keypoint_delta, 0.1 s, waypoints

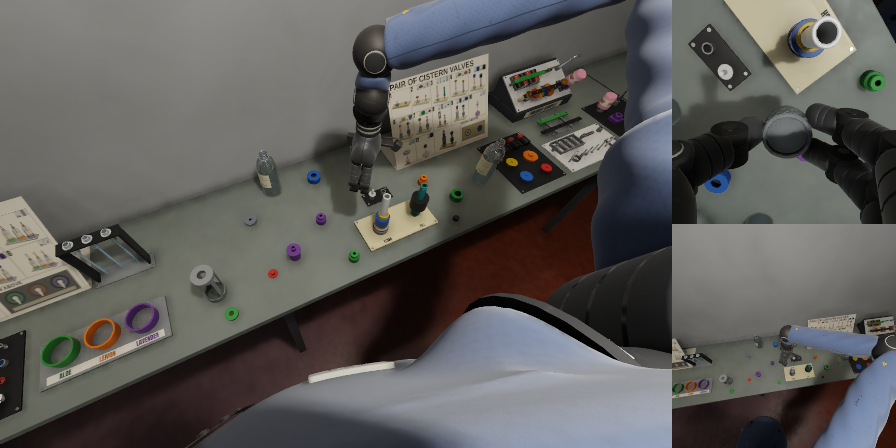R 75 692 599, 0 100 0, -28 0 -96, 29, tips 0 -26 177, 15 26 178, -15 25 178. Base. Head -21 57. Camera 892, 0 84 54, 100 0 0

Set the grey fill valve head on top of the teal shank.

R549479502489500486513500511t500505499i500495499m500496499 B500501500 E501500
